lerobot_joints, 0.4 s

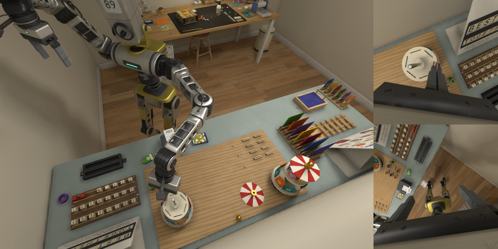R joints 154 1 -130 46 -23 115 -143, 398 -66 565, 0 0 -100, 0 -100 0, 110. L joints 94 57 -90 64 -95 73 16, 594 460 212, 38 5 -92, 15 -99 0, 1. Torso joints 468. Base. Camera 682 620 921, -51 -27 -82, -44 90 -2
{"right_j1.pos": 154.2, "right_j2.pos": 1.1, "right_j3.pos": -129.7, "right_j4.pos": 46.5, "right_j5.pos": -22.5, "right_j6.pos": 115.2, "right_j7.pos": -142.9, "right_grip.pos": 100, "left_j1.pos": 94.0, "left_j2.pos": 57.1, "left_j3.pos": -89.7, "left_j4.pos": 63.6, "left_j5.pos": -95.4, "left_j6.pos": 72.6, "left_j7.pos": 15.7, "left_grip.pos": 1, "t1.pos": 467.7, "forward.pos": 0.0, "left.pos": 0.0, "turn_left.pos": 0.0}

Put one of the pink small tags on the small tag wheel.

{"right_j1.pos": 154.2, "right_j2.pos": 1.2, "right_j3.pos": -129.7, "right_j4.pos": 46.5, "right_j5.pos": -22.5, "right_j6.pos": 115.2, "right_j7.pos": -142.9, "right_grip.pos": 100, "left_j1.pos": 92.9, "left_j2.pos": 56.7, "left_j3.pos": -90.1, "left_j4.pos": 63.1, "left_j5.pos": -96.5, "left_j6.pos": 70.9, "left_j7.pos": 17.2, "left_grip.pos": 0, "t1.pos": 467.7, "forward.pos": 0.0, "left.pos": 0.0, "turn_left.pos": 0.0}
